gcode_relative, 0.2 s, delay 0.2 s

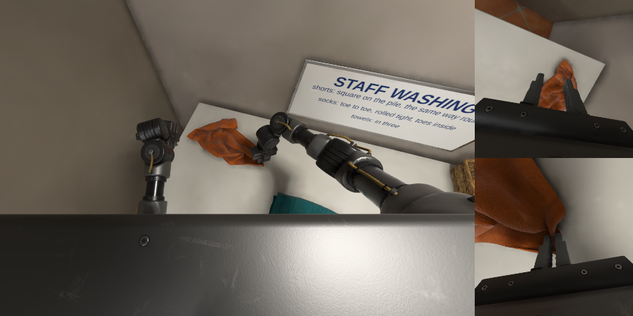R 508 -115 19, 2 1 -100, 30 -96 -1, 7. L 547 270 149, 44 0 -90, 89 -15 43, 36. Base. Head 0 63. Camera 112 0 818, 46 0 -89, 0 -100 0

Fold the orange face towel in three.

T1 G91 G1 X0.1 Y0.1 Z0.7 A0.0 B0.0 C0.0 S6.4
